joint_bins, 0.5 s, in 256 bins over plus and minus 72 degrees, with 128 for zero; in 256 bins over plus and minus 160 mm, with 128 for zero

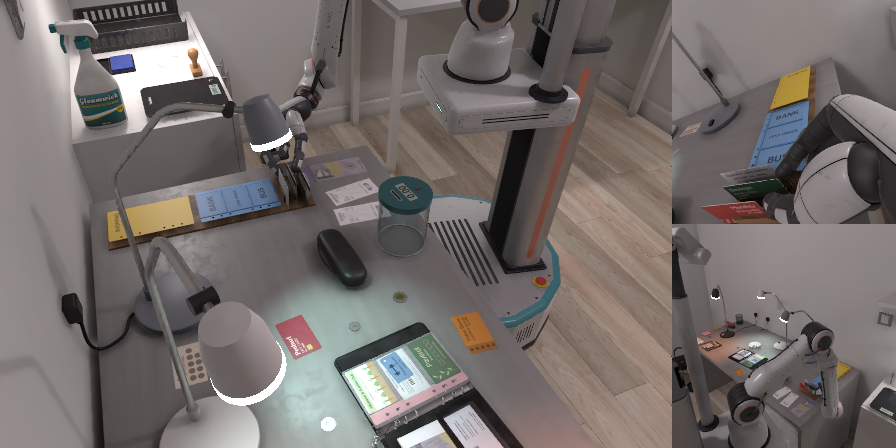R joints 10 48 122 93 72 -117, 570 169 47, -6 87 -49, 100 4 -4, 7, tips 22 46 177, 22 87 178, 9 62 105, -14 57 94, -30 55 85. Torso joints 506. Base. Camera 618 1255 809, -11 -74 -66, -99 16 -1

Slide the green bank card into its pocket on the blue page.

128 128 128 128 128 128 0 128 134 128 128 126 128 128 128 128 128 128 128 128 128 128 128 128 128 128
